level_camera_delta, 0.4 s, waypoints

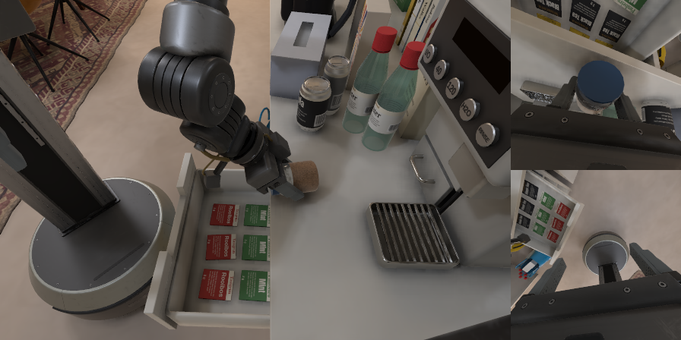R -276 188 129, 0 100 0, -73 0 -68, 110. L 61 419 310, 60 80 9, -14 0 99, 59. Camera 617, -2 78 62, 100 2 0

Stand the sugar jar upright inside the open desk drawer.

R499500500500500500500 L483477485488490512486
